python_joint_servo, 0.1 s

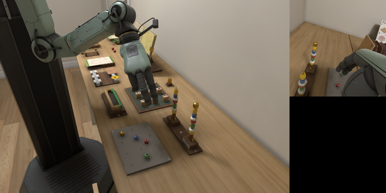R joints -35 1 119 -30 -93 68, 522 198 160, 17 22 -96, 80 -60 0, 101, tips 19 -2 149, 30 116 151, 8 119 149, -13 48 80. Torso joints 728. Camera 979 -216 528, -64 55 -54, 65 76 0
arm.servo_j([-0.612, 0.019, 2.080, -0.531, -1.615, 1.193])
arm.gripper.move(0.101)
arm.move_thumb(0.019, -0.002, 0.149)
arm.move_index(0.030, 0.116, 0.151)
arm.move_middle(0.008, 0.119, 0.149)
arm.move_ring(-0.013, 0.048, 0.080)
torso.move(0.728)

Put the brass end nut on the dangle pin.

arm.servo_j([-0.573, -0.005, 2.086, -0.501, -1.592, 1.118])
arm.gripper.move(0.084)
arm.move_thumb(0.019, 0.009, 0.149)
arm.move_index(0.030, 0.109, 0.150)
arm.move_middle(0.008, 0.108, 0.149)
